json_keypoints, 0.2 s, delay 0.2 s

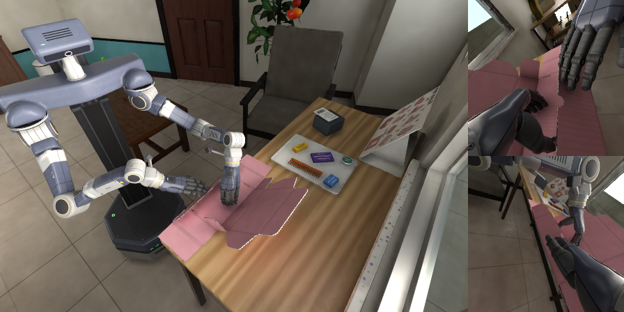R 479 145 803, 5 9 -99, 44 89 10, 30, tips 56 104 74, 27 143 96, 4 153 101, -16 147 94, -40 124 83. L 590 298 797, 1 0 -100, -69 72 -1, 65, tips 15 -7 125, 20 -87 125, 4 -88 125, -12 -88 122, -27 -90 109. Base. Camera 1107 -30 1621, -58 41 -70, 60 80 -2
{"right": {"points": [472.5, 134.6, 921.9, 467.7, 123.3, 799.9, 489.5, 167.7, 805.1], "thumb": [55.6, 103.6, 74.4], "index": [26.6, 143.3, 96.5], "middle": [3.9, 153.3, 101.4], "ring": [-16.2, 147.0, 94.3], "little": [-40.3, 124.1, 82.8]}, "left": {"points": [589.1, 298.1, 917.3, 560.9, 328.9, 797.0, 619.7, 267.2, 797.6], "thumb": [14.9, -7.5, 124.5], "index": [20.5, -87.1, 125.4], "middle": [3.7, -88.3, 125.3], "ring": [-12.5, -88.2, 121.6], "little": [-27.3, -89.9, 109.0]}, "base": [0.0, 0.0, 0.000]}

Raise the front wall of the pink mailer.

{"right": {"points": [478.2, 135.3, 918.4, 472.6, 123.2, 796.6, 494.7, 167.0, 801.2], "index": [26.6, 143.2, 96.6], "ring": [-21.7, 147.9, 93.5], "little": [-40.4, 123.1, 84.8]}, "left": {"points": [588.3, 299.9, 904.6, 559.2, 330.2, 784.4, 617.5, 268.2, 784.8], "thumb": [12.9, -6.5, 124.5], "index": [20.2, -86.9, 125.4], "middle": [5.7, -86.2, 126.3], "ring": [-12.5, -88.1, 121.6], "little": [-27.0, -89.5, 108.8]}}
